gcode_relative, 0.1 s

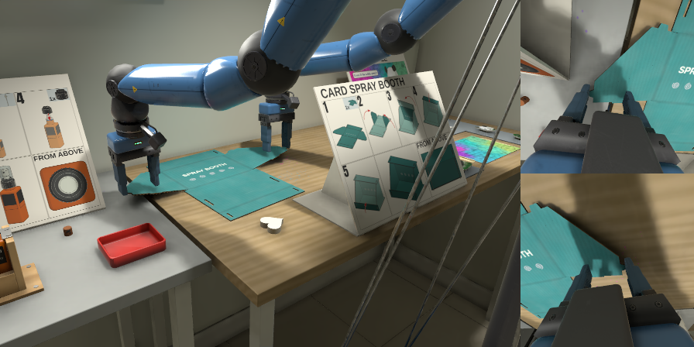R 579 -65 40, -9 5 -99, -7 -100 -4, 62. L 579 359 43, 9 -5 -99, -7 -100 4, 62. Base. Camera -185 698 410, 68 -62 -39, -67 -74 2

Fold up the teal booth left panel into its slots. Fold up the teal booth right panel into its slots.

T1 G91 G1 X-0.1 Y6.8 Z14.9 A0.0 B1.8 C1.6 S60.0
T2 G91 G1 X-0.5 Y-6.6 Z16.4 A-0.1 B-2.1 C1.2 S60.0
